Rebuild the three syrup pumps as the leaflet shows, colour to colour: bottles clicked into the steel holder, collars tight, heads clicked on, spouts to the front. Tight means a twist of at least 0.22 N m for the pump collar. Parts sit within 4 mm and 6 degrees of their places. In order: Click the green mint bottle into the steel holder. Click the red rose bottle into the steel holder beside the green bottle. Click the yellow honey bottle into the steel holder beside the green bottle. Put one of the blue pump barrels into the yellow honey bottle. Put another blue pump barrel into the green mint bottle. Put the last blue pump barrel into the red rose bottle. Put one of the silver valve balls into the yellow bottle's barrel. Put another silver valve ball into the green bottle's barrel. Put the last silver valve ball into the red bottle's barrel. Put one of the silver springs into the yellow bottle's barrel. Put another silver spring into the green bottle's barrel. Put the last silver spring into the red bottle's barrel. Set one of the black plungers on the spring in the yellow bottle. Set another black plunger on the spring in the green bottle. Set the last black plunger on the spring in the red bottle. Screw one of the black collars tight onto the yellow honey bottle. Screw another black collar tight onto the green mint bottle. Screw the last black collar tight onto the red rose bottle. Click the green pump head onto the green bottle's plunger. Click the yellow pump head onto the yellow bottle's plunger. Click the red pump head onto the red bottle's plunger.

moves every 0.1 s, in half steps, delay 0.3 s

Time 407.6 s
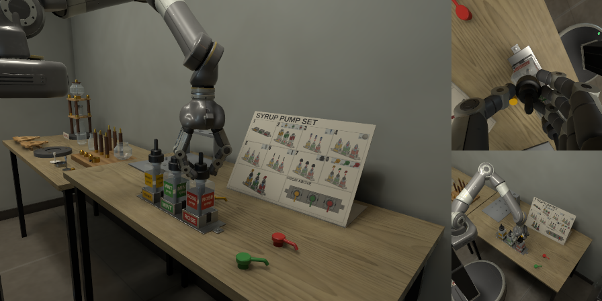C514 R489553439500600500402500481040t500470676i530523677m500533679r470523677e438427502

R500500504500496500500t500497500i500504500m500502500r500504500
R500500502502490500500t500496500i500505500m500503500r500505500
R500500502500474500500t500495500i500505500m500504500r500505500
R500498500500456500500t500491500i500512501m500508500r500512501
R498500502500430500500m500505499r500511501
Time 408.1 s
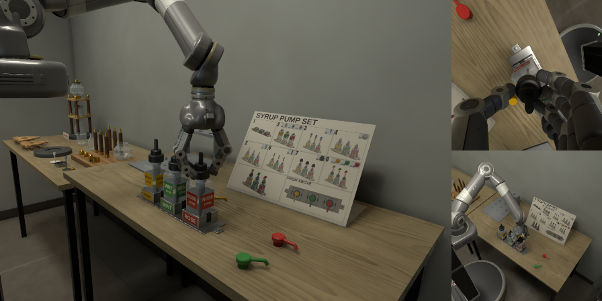C514 R489554440500600500402500479044t500468676i530526677m500535679r470525677e438427502

R498500502500410500500i500508501m500501499
R498500502500402500500i500504500r500504500
R498498502500400500500r500502500e506464466
R498498502500400500500m500499500
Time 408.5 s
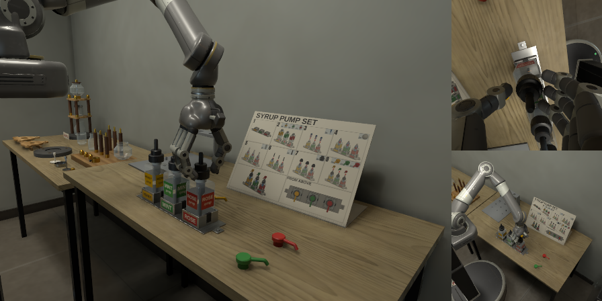C514 R488554440500600500420500440058t500460676i530537678m500542679r470536678e439421497

R496500502500400500500
R496500500500400500500
R496498500500402500500
R496498500500402500500
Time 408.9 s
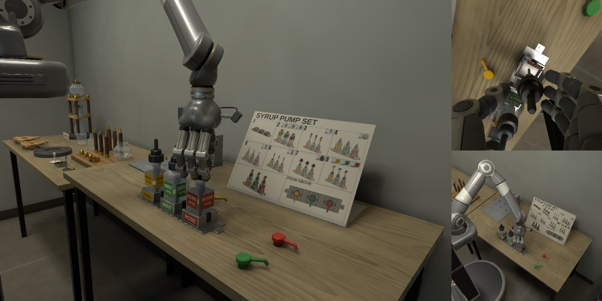C514 R488553441500600500485500401058t500459676i530539678m500540678r470539678e440412488

R496500498500400500500
R496500498500400500500e509474454
R498500496500402500500
R498500496500402500500
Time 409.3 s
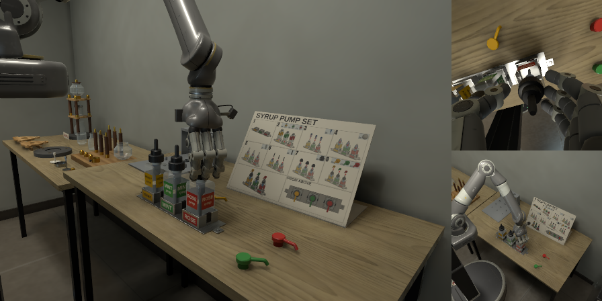C514 R487553440500600500558500418058t500459676i530539678m500540678r470539678e442404477

R498500496500400500500
R500498496500400500500
R502498496500400500500
R502500496500402500500
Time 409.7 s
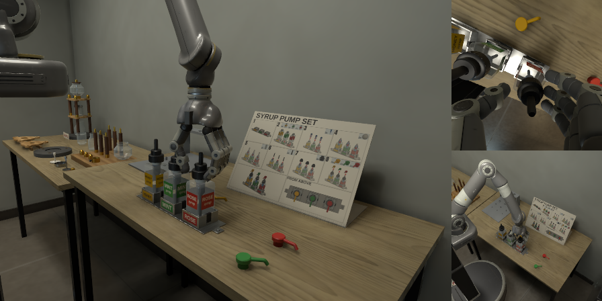C514 R487554440500600500598500482058t500459676i530539678m500540678r470539678e444399466

R502500496500402500500e504492460
R502500496500402500500
R502500498500404500500
R504498498500422500500
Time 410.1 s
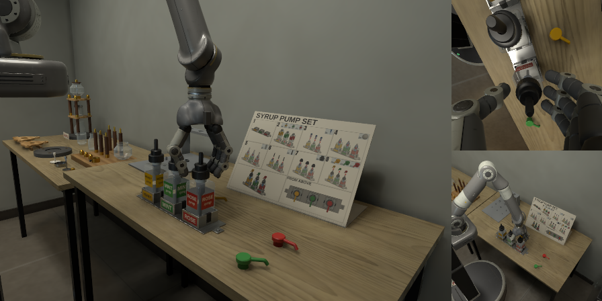C514 R487553439500600500583499556058t500459676i530539678m500540678r470539678e445396455

R502498498500446500500
R500500500500472500500
hold
hold
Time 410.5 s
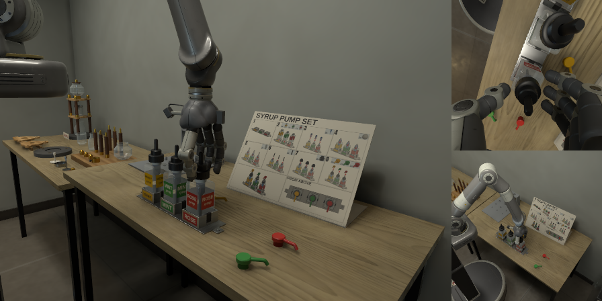C514 R488553438500600500536500593058t500459676i530539678m500540678r470539678e446395449

Rt500505500i500496500m500496500r500496500
Rt500512500i500488500m500488500r500488500
R500500500500502500500t500513500m500488500r500488500
Rt500512500i500488500m500488500r500488500
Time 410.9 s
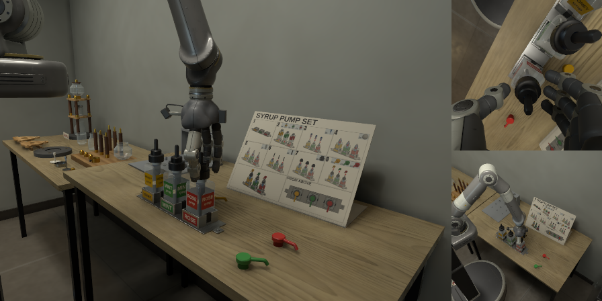C514 R488553438500600500524500597057t500459676i530539678m500539678r470539678e446395447

R500500500500502502500t500502499i500501500m500499499r500501500
R498500500500506502500t500512495i500498498m500493497r500498498
R498502500500522500500t500522490i500494497m500486495r500493496
R498500502500542500500t500527488i500489496m500483495r500489496
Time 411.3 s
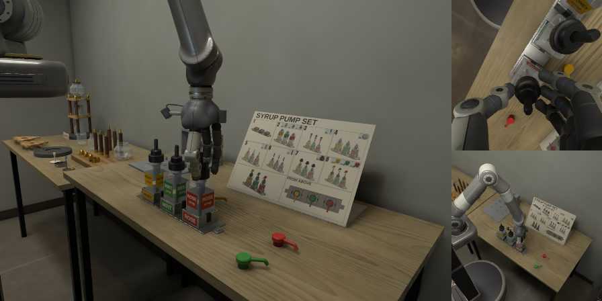C514 R488553438500600500526500597041t500468677i530526678m500533679r470526678e446395447

R498498504500568500500t500524490m500482495
R498498506500588500500t500526490i500492498m500477494r500492498
R498498508498594500500m500475494e493508554
R500498508498596500500m500474493r500494499e492512562
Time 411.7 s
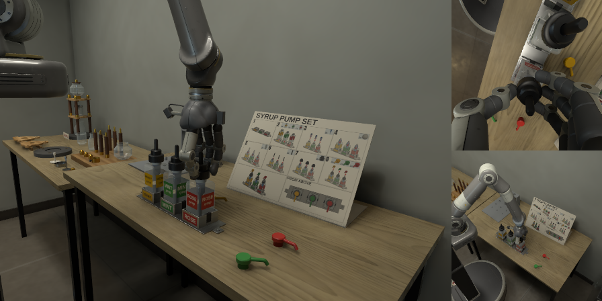C514 R487554438500600501555499584039t500473674i530519674m500535678r470519674e446396450

R500498508500598500500t500525490i500498500m500473493e493514558
R500498508500598502500e493516556
R502498508500596502500t500526490m500472493r500494498e493518558
R502498508500596502500
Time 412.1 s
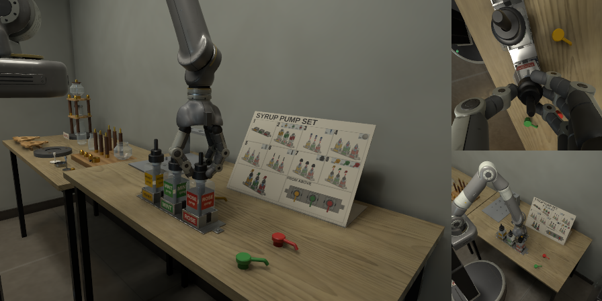C514 R487554439501600501597499525038t500474674i530514673m500536678r470518675e445398461

R502498506500596502500
R504498506500596502500t500524490i500499500
R504500506500596500500t500523491
R504500504500596500500t500521492i500500501
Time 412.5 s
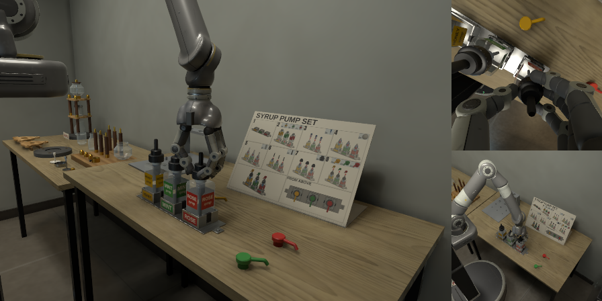C514 R487554440500600501589500454038t500475675i530514674m500537679r470518675e443402472

R504498504500596502500t500520492i500501501m500472493r500495499
R502500502502592502500e491534552
R502500502502570500500t500519493i500501500m500473493r500496499
R500498502502548500500t500518493
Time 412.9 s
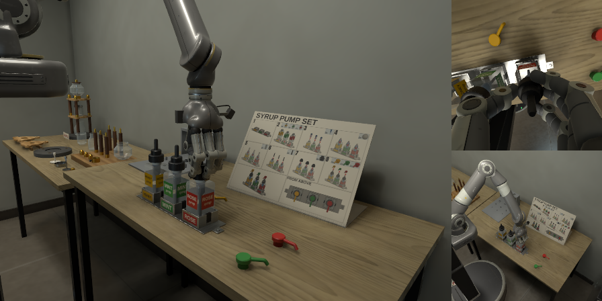C514 R488554440500600500534499406038t500475675i530514674m500537679r470518675e441408483

R500498502502538502500t500517494i500502500m500475494
R500500502502536502500t500516494m500474494r500497499
R498500502502534500500m500475494
R498500502502534500500
